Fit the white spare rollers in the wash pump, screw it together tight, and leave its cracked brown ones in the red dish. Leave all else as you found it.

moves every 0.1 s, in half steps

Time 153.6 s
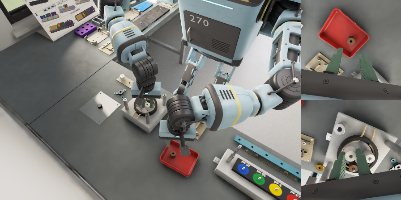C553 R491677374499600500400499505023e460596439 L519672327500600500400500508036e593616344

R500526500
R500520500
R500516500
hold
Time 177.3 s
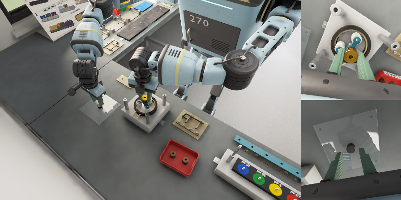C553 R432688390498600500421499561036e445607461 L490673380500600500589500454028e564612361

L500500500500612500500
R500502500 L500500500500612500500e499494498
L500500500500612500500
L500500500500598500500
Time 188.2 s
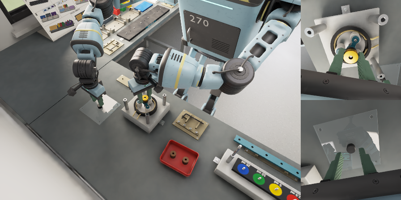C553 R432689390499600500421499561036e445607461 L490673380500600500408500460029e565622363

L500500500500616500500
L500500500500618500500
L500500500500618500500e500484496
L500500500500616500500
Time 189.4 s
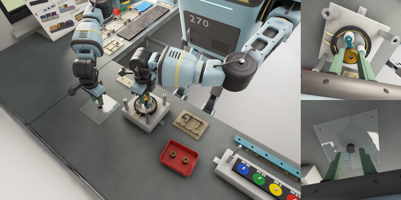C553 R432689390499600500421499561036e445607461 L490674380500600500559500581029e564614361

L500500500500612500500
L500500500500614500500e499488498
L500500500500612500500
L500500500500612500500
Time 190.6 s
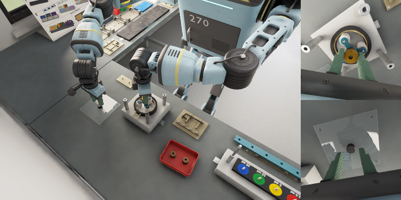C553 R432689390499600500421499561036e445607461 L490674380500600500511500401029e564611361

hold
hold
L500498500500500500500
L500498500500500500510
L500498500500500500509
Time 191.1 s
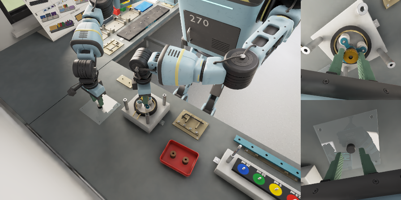C553 R432689390499600500421499561036e445607461 L490674380500600500510500400036e564611361

L500500500
L500502500500470500500
L500502500500424500500e499500498
L500500500500396500500
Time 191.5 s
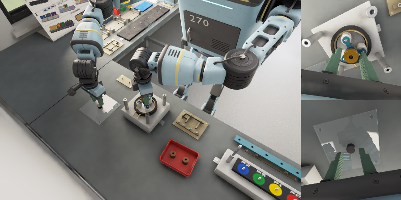C553 R432689390499600500421499561036e445607461 L490674380500600500536500407038e564611361

L500500500500388500500
L500498500500388500500e501502502
L502500499500388500500
L500500500500388500500
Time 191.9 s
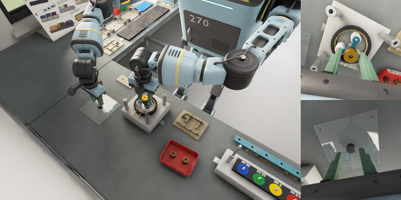C553 R432688390498600500421499561036e445607461 L490673380500600500594500466038e565612361

L500502500502388499500e500506500
L498500501500388500500
L500500500500386500500
L500500500500386500500
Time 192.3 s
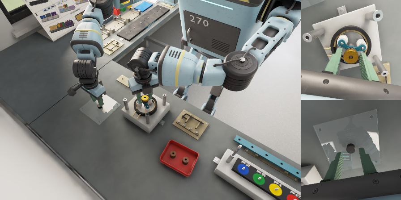C553 R432689390499600500421499561036e445607461 L490673380500600500587500549038e565614361

L502500499500388500500e500502500
L500500500500388500500
L500500500500386500500
L500502500502388499500
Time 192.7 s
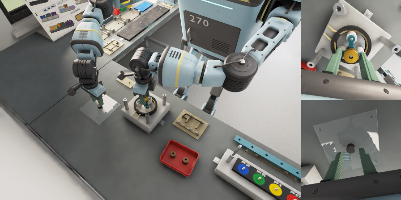C553 R432689390499600500421499561036e445607461 L490674380500600500520500598038e565615361

L500500500500388500500e499504503
L500500500500388500500
L500498500500388500500
L500502500500388500500
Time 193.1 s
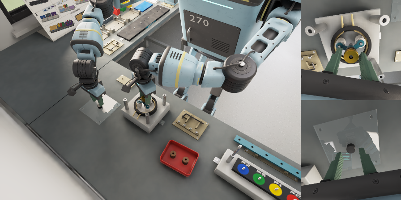C553 R432689390499600500421499561036e445607461 L490674380500600500439500579038e565617362

L500500500500386500500e500508500
L501500502500384500500
L500498500500382500500
L498500501500382500500e500510504
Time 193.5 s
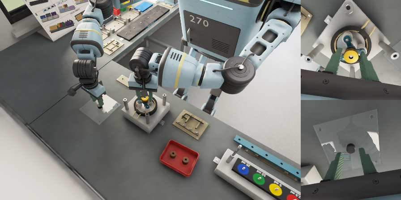C553 R432689390498600500421499561036e445607461 L490673380500600500400500504038e565620362

L500502500500382500500
L500500500500384500462
L500500500500418500500
L500500500500466500500
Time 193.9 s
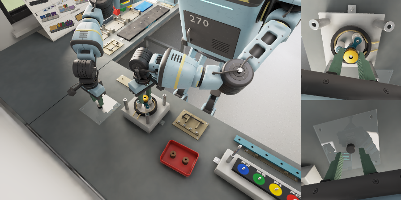C553 R432689390499600500421499561036e445607461 L490673380501600500427501432029e565623363

hold
hold
L500500500500536500500e502490495
L500500500500584500500
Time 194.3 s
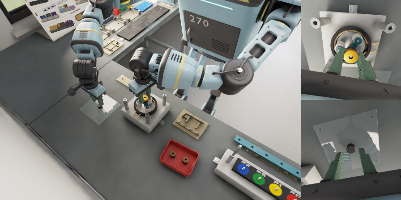C553 R432689390499600500421499561036e445607461 L490673380501600500422501437029e565622363

L500500500500610500500
L500500500500618500500e502484495
L500500500501618502500
L500500500501618502500
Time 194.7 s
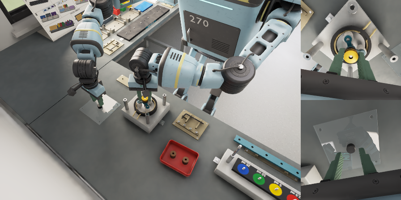C553 R432689390498600500421499561036e445607461 L490673380501600500402501518029e565619362

L500500500500618500500e501486497
L500500500500614500500
L500500500500612500500
L500500500500614500500e501490497
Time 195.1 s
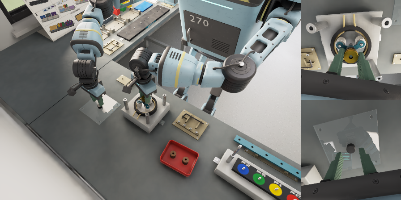C553 R432689390499600500421499561036e445607461 L490674380501600500451500587029e565617362

L500500500500614500500
L500500500500612500500
L500500500500612500500e501488497
L500500500500612500500
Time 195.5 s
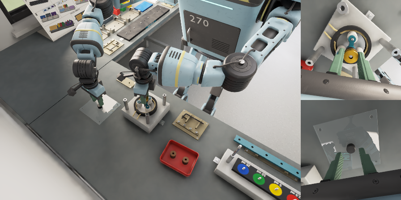C553 R432689390499600500421499561036e445607461 L490674380500600500535500594029e565615361

L500500500500612500500
L500500500500612500500
L500500500500614500500e501490497
L500500500500612500500
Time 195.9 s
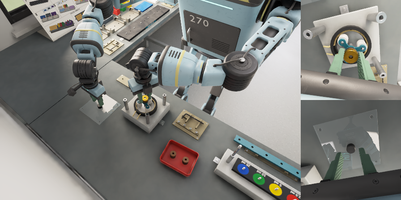C553 R432689390499600500421499561036e445607461 L490674380500600500594500535029e564613361

L500500500500612500500
L500500500500612500500e500492500
L500500500500614500500
L500500500500614500500
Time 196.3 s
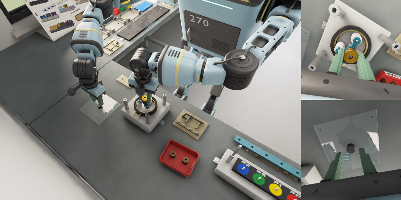C553 R432689390498600500421499561036e445607461 L490674380500600500588500452029e564612361

L500500500500612500500
L500500500500612500500e499490498
L500500500500610500500
L500500500500574500500
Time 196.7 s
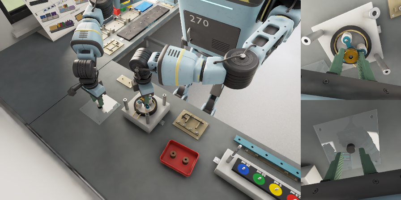C553 R432689390499600500421499561036e445607461 L490674380500600500522500402029e564611361

L500500500500528500500
hold
hold
L500500500500500500510
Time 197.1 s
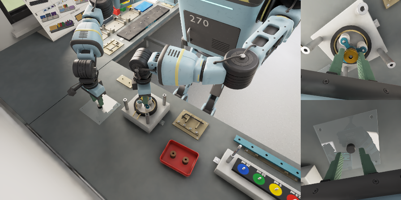C553 R432689390499600500421499561036e445607461 L490674380500600500510500400029e564611361

hold
hold
hold
L500500500500482500500
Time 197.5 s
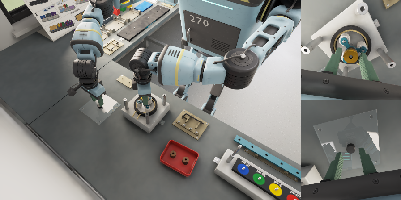C553 R432689390499600500421499561036e445607461 L490674380500600500511500401039e564611361

L500500500500438500500
L500500500500402500500e500500500
L500500500500390500500
L500500500500388500500
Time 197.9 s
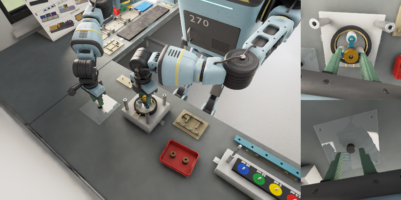C553 R432689390499600500421499561036e445607461 L490674380500600500574500433039e564611361

L500500500500388500500
L500500500500388500500e500502500
L500500500500388500500
R500502500 L500500500500386500500
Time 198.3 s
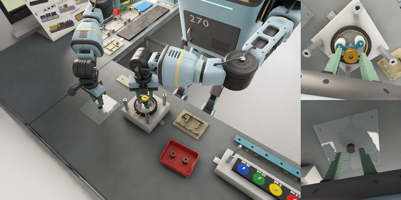C553 R432689390499600500421499561036e445607461 L490674380500600500599500512039e565612361

R500520500 L500500500502386499500e500504500
R500540500 L500500500502388499500
R498540501 L500500500500388500500
R497528499 L500500500500388500500
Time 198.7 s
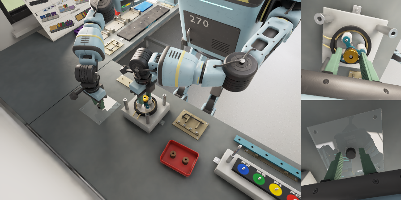C553 R432696390499600500421499561036e446611459 L490674380500600500556500583039e565614361

R500516500 L500500500500386500500e501504502
L500502500500386500500
L500500500500388500500
R500502500 L500502500502388499500e501508502
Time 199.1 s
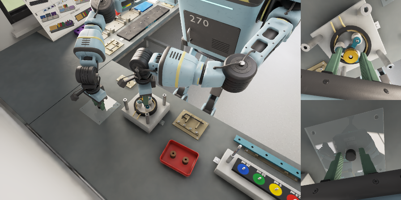C553 R432697390498600500421499561036e447612459 L490674380500600500473500596039e565616361

L500500500500388500500
L500500500500388500500
L501500502500386500500
L500498500500384500500e501508502
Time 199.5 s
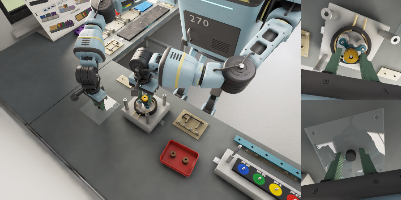C553 R432697390498600500421499561036e447612459 L490674380500600500410500543039e565618362

L500500500500384500500
L499500498500382500500
L500502500500382500500e502512504
L500500500500382500500
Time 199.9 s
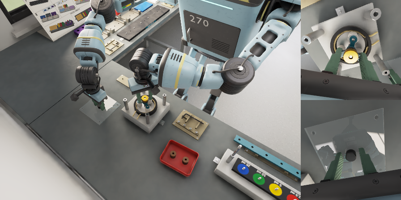C553 R432697390498600500421499561036e447612459 L490674380500600500410500456039e565621363

L500500500500404500461
L501500502500452500500
hold
L500500500
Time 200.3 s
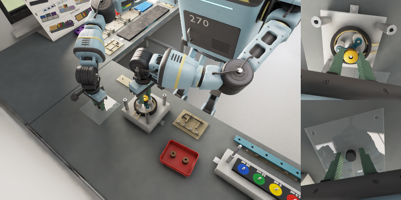C553 R432697390498600500421499561036e447612459 L490674380501600500429500429028e565623363

L500500500500522500500
L500500500500570500500e502486495
L500500500500606500500
L500500500500616500500
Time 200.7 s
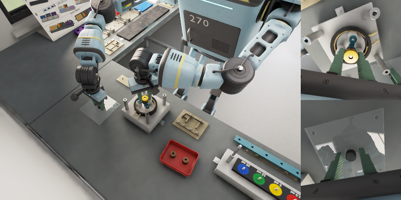C553 R432697390498600500421499561036e447612459 L490674380501600500402501479028e565621363

L500500500500618500500e502486495
L500500500500618500500
L500500500500616500500
L500500500500616500500e500486496
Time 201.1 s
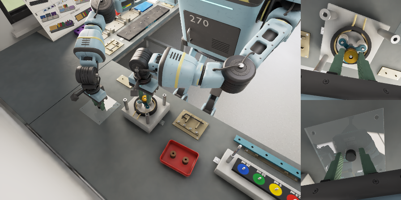C553 R432697390498600500421499561036e447612459 L490674380500600500422500563028e565618362

L500500500500614500500
L500500500500612500500
L500500500500612500500
L500500500500614500500e501488497
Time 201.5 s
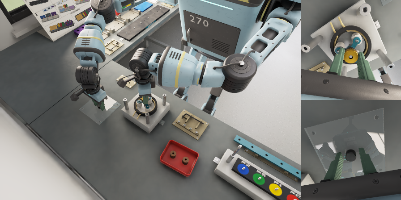C553 R432697390498600500421499561036e447612459 L490674380500600500497500600028e565616361

L500500500500614500500
L500500500500612500500
L500500500500612500500e499490498
L500500500500612500500
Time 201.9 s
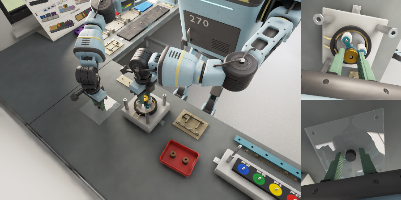C553 R432697390498600500421499561036e447612459 L490674380500600500573500568028e565614361

L500500500500612500500
L500500500500614500500
L500500500500614500500e499488498
L500500500500612500500
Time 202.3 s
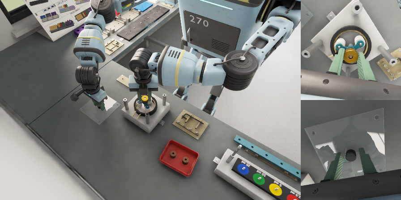C553 R432697390498600500421499561036e447612459 L490674380500600500600500490029e564612361

L500500500500614500500
L500500500500458500500
hold
hold
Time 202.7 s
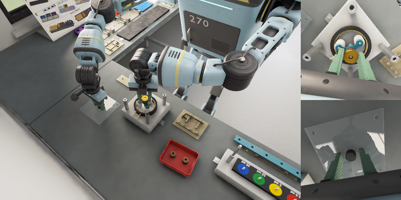C553 R432697390498600500421499561036e447612459 L490674380500600500600500497029e564613361

hold
hold
R500500500500500500464 L500500500500500500512
hold
hold
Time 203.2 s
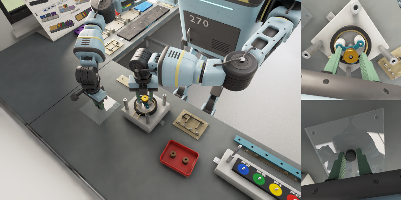C553 R432697390498600500421499561022e447612459 L490674380500600500600500498040e564613361

hold
R500488500 L500486500
R500466500 L500460500e500472496
R505442497 L508448489500496500478
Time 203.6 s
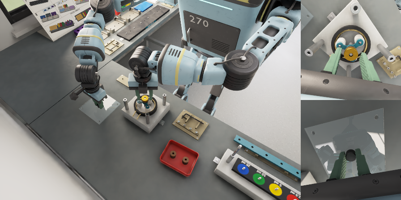C553 R432694390498600500421499561021e446610460 L490670380500600500600500498040e564610360

R515426499 L521458471500486500500
R523416497 L533474448500476500500
R527408495 L547484427500470500500
R531412495 L554492414500466500500
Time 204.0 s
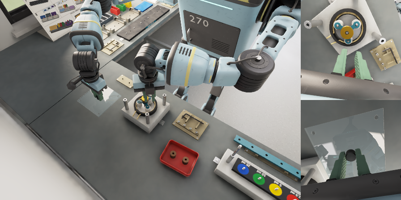C553 R436676389498600500421499561021e444601463 L497663369500600500599500514018e573607353

R537418493 L556496413500464500500e562494460
R546432493 L554494414500462500500e561492465
R557450492 L554492414500462500500e558494469
R569470488 L556496413500464500500e557496471
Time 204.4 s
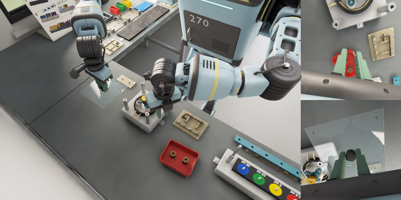C553 R447661388498600500421499562021e444593463 L510662350500600500591500542018e586606345

R577486486 L555494412500464500500
R583494485 L556494413500464500500
R588500487e516490471 L554494414499464498500
R588500487e520486466 L554496414499462498500
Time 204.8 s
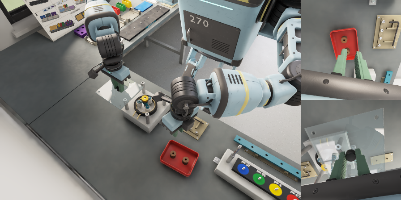C553 R465659384498600500421499562021e447591457 L522661331500600500576500565018e598606341

R588502487 L554494414500462500500
R584502487 L544496433500472500500
R577506488 L521500471
R561512490 L503500494
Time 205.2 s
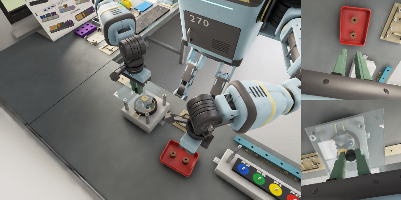C553 R483660381498600500421499562021e452590449 L531660317500600500561500579018e604605339

R536526494 L498500501500500500500
R517526498
R506514499
hold
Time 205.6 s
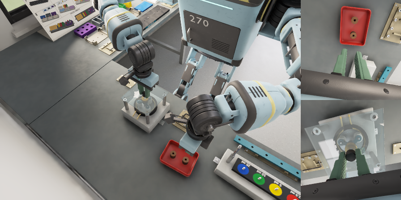C553 R488665381498600500421499562021e454592446 L531660317500600500561500579018e604605339

hold
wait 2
R500506500
R498512501
R498512501
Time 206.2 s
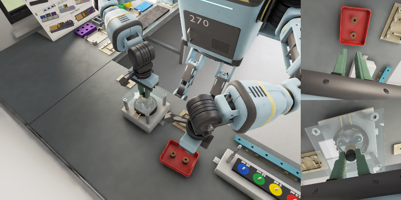C553 R488666381498600500421499562021e454593446 L531660317500600500561500579018e604605339

R500508500
R500504500
R500502500
hold
hold
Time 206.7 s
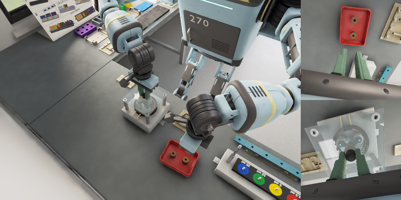C553 R488667381498600500421499562021e454593446 L531660317500600500561500579018e604605339

R500500500500500500513
hold
hold
hold
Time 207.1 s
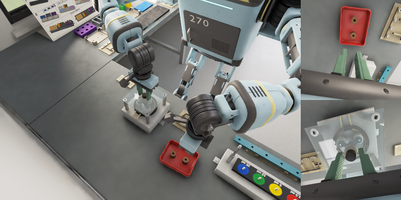C553 R488667381498600500421499562034e454593446 L531660317500600500561500579018e604605339

R500494500
R500484500 L498498501
R505472497500496500500
R515464494500486500500
